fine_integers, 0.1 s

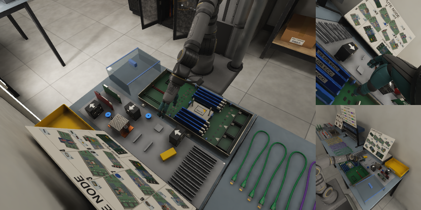R 498 92 70, 18 0 -98, 98 1 18, 72, tips 13 -3 105, 18 81 105, 3 83 105. Base. Camera 823 341 684, -42 -40 -81, -63 77 -5
49791,9176,6999,21239,21361,1953,7238,1318,-302,10465,1800,8082,10509,347,8310,10529,0,0,0

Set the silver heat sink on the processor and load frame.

54573,5152,8148,21104,21586,1867,7090,1298,-248,10457,1799,7888,10520,342,8277,10538,-9,-3,0
